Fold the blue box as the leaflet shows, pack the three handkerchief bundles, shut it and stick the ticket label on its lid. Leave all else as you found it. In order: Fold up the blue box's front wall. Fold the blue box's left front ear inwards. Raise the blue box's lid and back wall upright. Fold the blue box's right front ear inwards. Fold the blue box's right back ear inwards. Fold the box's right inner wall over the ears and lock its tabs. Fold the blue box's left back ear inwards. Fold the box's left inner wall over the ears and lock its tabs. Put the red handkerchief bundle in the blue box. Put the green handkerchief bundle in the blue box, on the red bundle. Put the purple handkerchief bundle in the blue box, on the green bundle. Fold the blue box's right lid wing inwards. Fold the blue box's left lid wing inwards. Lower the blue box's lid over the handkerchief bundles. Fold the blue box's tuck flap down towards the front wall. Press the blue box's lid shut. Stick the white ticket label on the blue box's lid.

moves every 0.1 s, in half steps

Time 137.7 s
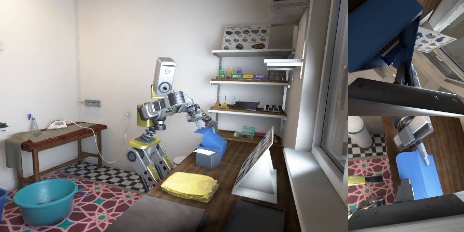C509 R551588649543586529588468464000e505528566 L576596650502528404550417477009e553566770

R511544494
R518542491
R527536488
R531530486
R521518489
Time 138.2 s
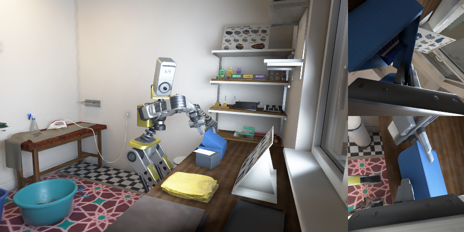C509 R556598647542586529588469465000e508533566 L577596650503528404551417477009e553566770

hold
hold
R516506492498500501500 L496498500498502501500
R527508486500498500500 L495500498497502499500
R523512488500498500500 L491506500496502493500
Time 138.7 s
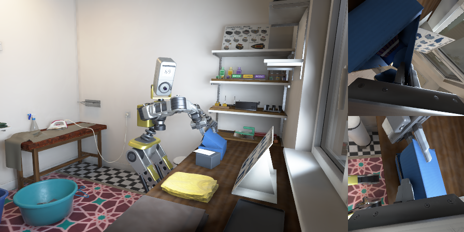C509 R559600646541586530589469466000e508535566 L577596651504527404551417478009e553567770

R513516491 L487510500494504489500
R505520497 L486518503493504483500
R499524498499500498500 L483524502491504478500
R496520500 L483526502490504476500
R490510503e501496502 L486526503492504477500
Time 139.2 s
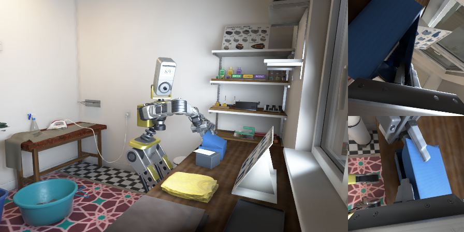C509 R559606646540586530589470466000e509539565 L575600651507519402535408485009e548575772

R487494505e499488503 L490522503496502484500e477540503
R485478506
R490458503 L494508501499502498500
R496448500 L498506501
R510452497
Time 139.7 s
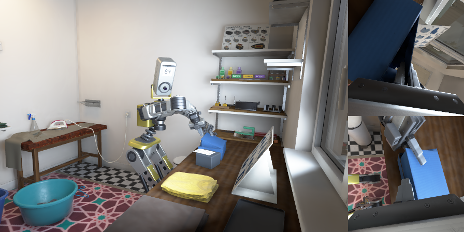C509 R555598647541586530589469466000e507534565 L574602651508516402527405487009e545580772

R525466491
R539486484
R547500482
R530514489
R508520498
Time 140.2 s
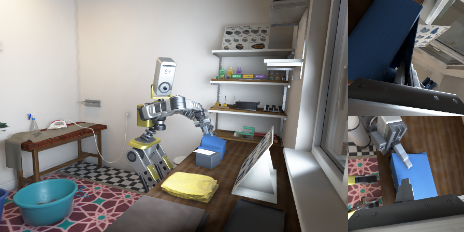C509 R564595644541586530589469466000e507535565 L574602651508516402527405487009e545580772

hold
R498504501
hold
hold
L498504501501502502516
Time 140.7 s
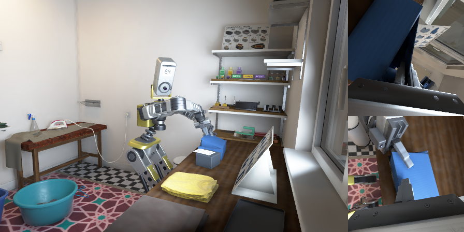C509 R564597644541586530589469466000e508535565 L574603651508516402527405487009e545580772

hold
L501502502500500500500
hold
L501500502
L498498517
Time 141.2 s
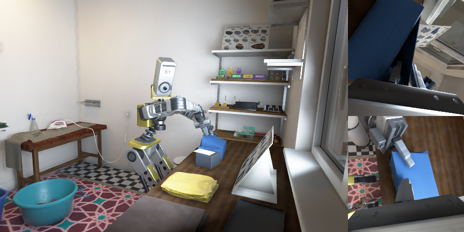C509 R564597644541586530589469466000e508535565 L574603652508516402528405486025e545580772

L498494535
L497492542e467486527
L497492542
L496492543
L496490543
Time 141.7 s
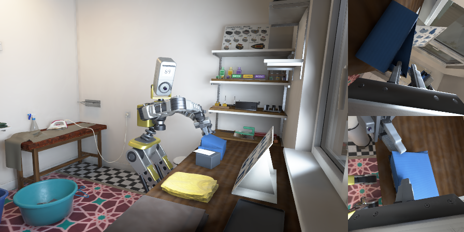C509 R564597644541586530589469466000e508535565 L572601664508517402528405486025e537575779

R500508500 L498488544
R496516500500498500500 L503486548e449504520
R491528500500496500500e502506499 L514488544e455518513
R489540501 L533494523e488518499
R492544502500498500500 L536498504e513514491
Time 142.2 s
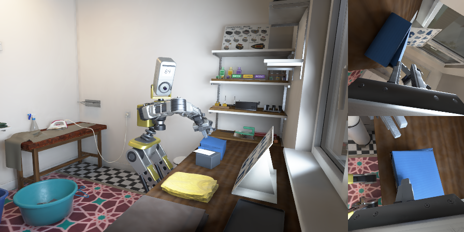C509 R562604644541586531589469468000e508537565 L577598673508516402528405486025e527576783

R494538501 L521500498e512508493
R496528500
R498518501
R499502498
R500478496
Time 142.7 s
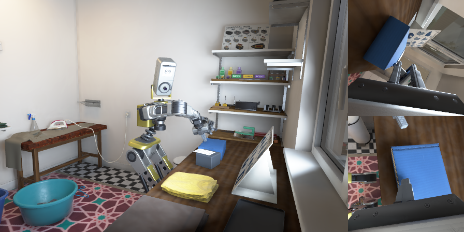C509 R561608644541586531590469468000e509541565 L578598673508516402528405486025e529577782

R500456487500500500530
R496440471
R494434454
R490438442
R489454445
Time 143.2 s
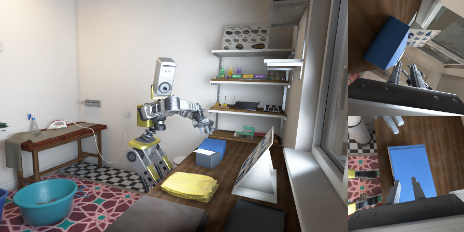C509 R560592632541586531590469468030e499535558 L578598673508516402528405486025e529577782

R493478470
R499494494
hold
hold
B497500500
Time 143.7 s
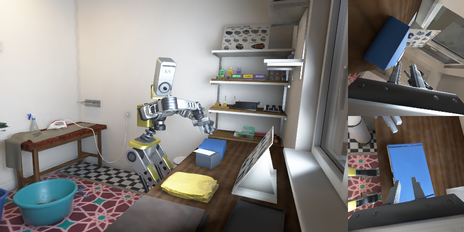C509 R559591630540586531590469468030e495534555 L578598673508516402528405486025e529577782

B486500500
B471500500
B458500500
B453500500
B457500500
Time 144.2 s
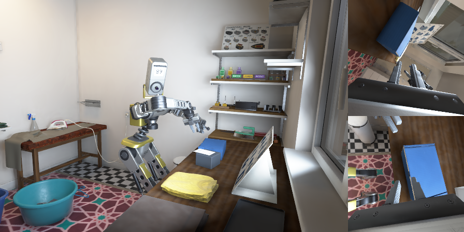C509 R542590639541586531590469468030e480534563 L561598681508516402528405486025e514577789

B469500500
B485500500
hold
hold
hold
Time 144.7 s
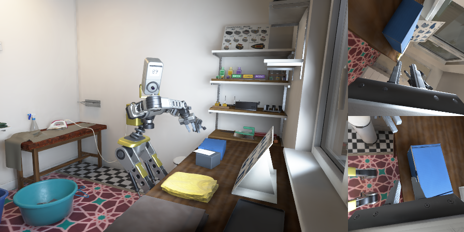C509 R537591641541586531590469468030e472534566 L556598684508516402528405486025e506577793

hold
hold
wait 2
R498504505505502502500
R495506512516504505500e495506494
R490508516524508508500e491508491
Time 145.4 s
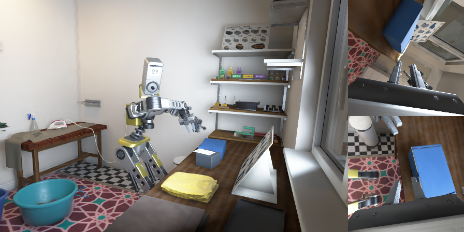C509 R536591643539585535590473465030e472535566 L556598684508516402528405486025e506577793

R487510523530510509500e490514489
R487512527538514512500e486518487
R488508529546518514500e483520484
R488502529551522516500e478522480
R491496525558528519500e475526479
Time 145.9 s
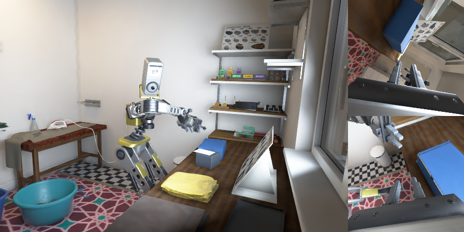C509 R533593650538571560584501446030e468540562 L555598684508516402528405486025e506577793

R496492518563534521500e474530480
R505486509566538522500e472530481
R512482493568542521500e466530479
R517482477568548523500
R522486461568552523500
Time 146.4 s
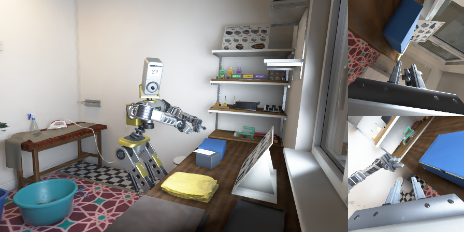C509 R535590650554535576553556436030e460548556 L556598684508516402528405486025e506577793

R527492443568556523500e466532486
R526502425564560523500e463522486
R521510410560560520500e462522488
R515520400555560519500e463520490
R504528396549560515500e467522493
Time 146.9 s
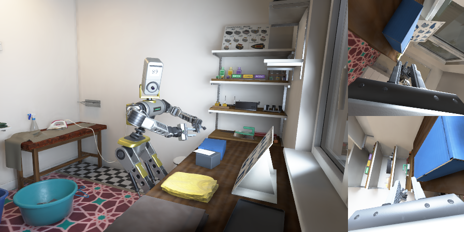C509 R540591628587510548508594466030e449555553 L556598684508516402528405486025e506577793

R494536395543558513500e467518493
R485540397536556513500e469514493
R478538407531550511500e470514495
R473536419525544509500e477514499
R473532431520538508500e481508499
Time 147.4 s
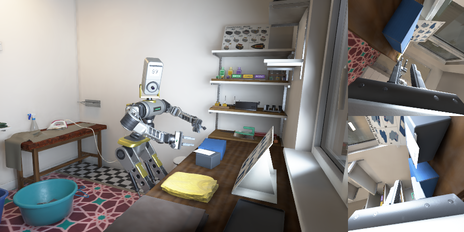C509 R536602601599512503488599501030e441559552 L555598684508516402528405486025e506577793

R475526448514530506500e486506499
R480520463509522504500e493504499
R489512479504512503500
R495504491501504502500
hold
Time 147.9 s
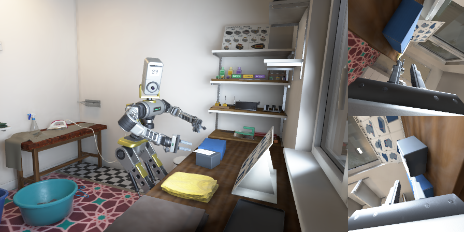C509 R531606592598516487485598512030e438560551 L556598684508516402528405486025e506577793

R500500500
hold
R502500499
R519510497e513512502
R540520495500502500500e527526504
R546522494e531530507
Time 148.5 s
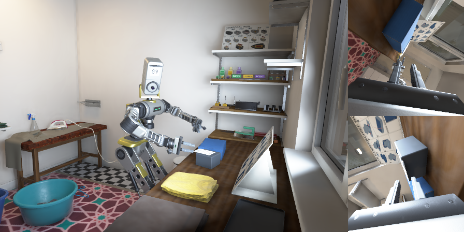C509 R537609591598516486485598512030e441563552 L556598684508517402528405486025e506577793

R542514494
R526506498
R511502499
hold
hold
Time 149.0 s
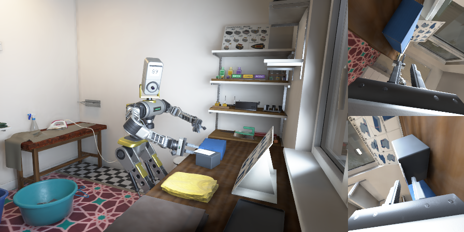C509 R542611591598516487485598512030e445566553 L555598684508516402528405486025e506577793

R500500500500500500470
hold
hold
hold
hold
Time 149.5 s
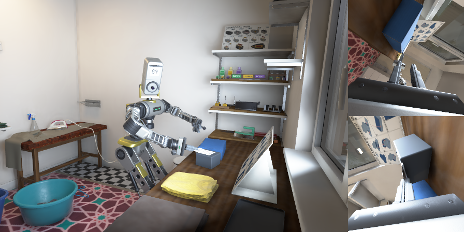C509 R542610591598515486486598511000e445565553 L555598684508516402528405486025e506577793

hold
R498508501
R498498501
R496486502
R496468505
R492456506
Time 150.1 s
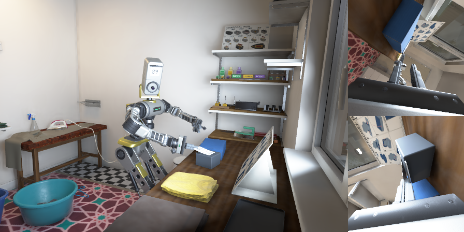C509 R541606591598516487485598512000e443564552 L556598684508516402528405486025e506577793

R494448505
R493448504
R495466503
hold
hold
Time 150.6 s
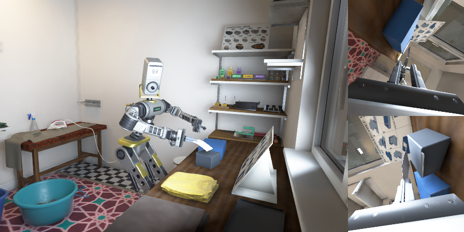C509 R540596592598517487485598512000e440560551 L555598684508516402528405486025e506577793

hold
hold
hold
R502500499
hold
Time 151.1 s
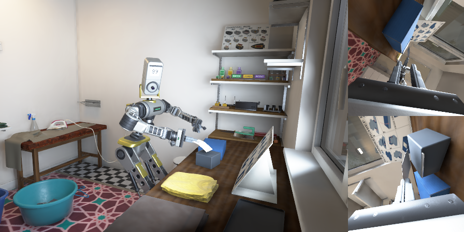C509 R540596592598517487485598512000e440560551 L555598684508516402528405486025e506577793

hold
hold
R509496513500496500500 L524500490504498503500
R516494526500494500500e529492503 L548502479505496506500e546498480
R519496528500494500500 L559502478507496505500e545514474
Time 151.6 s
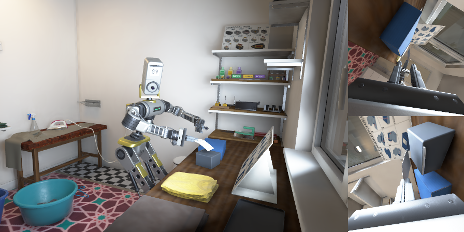C509 R542595596598516490485598511000e443559552 L562598681509519402531406484025e511576791

R519494531500492500500 L556502477507496505475e541526470
R524492542500490500500 L560502473512492510500e544520468
R532492553500488500500 L565500468517488516500e550514462
R535492558500486500500 L564498471521486518500e552512457
R531494554500486500500 L554494474528482524500e554492460
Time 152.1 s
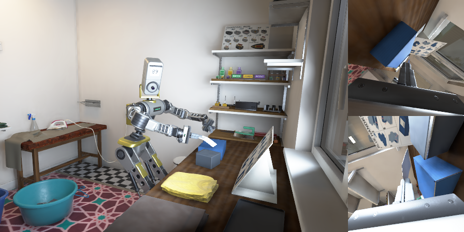C509 R550593609599516500484598510000e455558554 L579599673514536408545415473000e524582781

R529498550500488500500 L544488477535480529500
R529500550500488500500 L542486478538476530500
R536502560500486500500 L541496470544472536500
R540506567500484500500e557502527 L534504453551468541500
R538508564500484500500e553500528 L523510427555466545500
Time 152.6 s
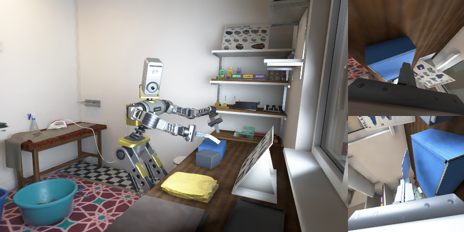C509 R560594625598516513483598507000e469559560 L590598663514576436577451460000e543577761

R531506554500486500500e543502527 L509510409555466545500
R519504535500490500500 L499508412547470538500e549450339
R509502518 L494506429538476530500
L495504460522486516500
hold
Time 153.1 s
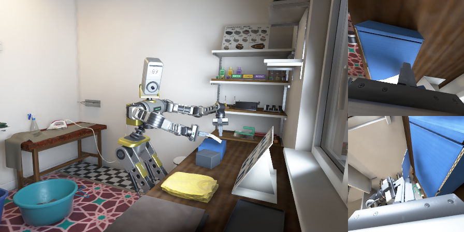C509 R564595632597516519482598506000e476559565 L590600645501595468594488468000e555567724

hold
hold
R499514498
R499526498 L499500498
R497528499500502500500 L496502484
